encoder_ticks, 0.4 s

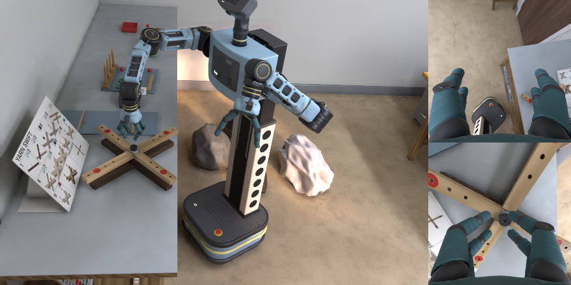R joints 98 10 -113 67 -75 75 100, 545 -44 155, 0 -3 -100, -68 73 -2, 27, tips 19 -22 131, 19 22 131, -19 22 131, -19 -22 131. L joints 130 91 -89 114 -97 110 -23, 402 472 435, 42 24 -88, 73 -67 16, 112, tips 19 66 131, 19 -66 131, -19 -66 131, -19 66 131. Torso joints 756. Base. Camera 1076 1238 1196, -48 -63 -61, -83 56 7
3166,2164,766,2809,1200,2904,3187,27,19,-22,131,19,22,131,-19,22,131,-19,-22,131,3524,3084,1039,3351,942,3294,1786,112,19,66,131,19,-66,131,-19,-66,131,-19,66,131,756,0,0,2048

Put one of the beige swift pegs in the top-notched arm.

3229,2334,725,2967,1173,2978,3085,28,19,-22,131,19,22,131,-19,22,131,-19,-22,131,3524,3084,1039,3350,941,3294,1785,112,19,66,131,19,-66,131,-19,-66,131,-19,66,131,756,0,0,2048
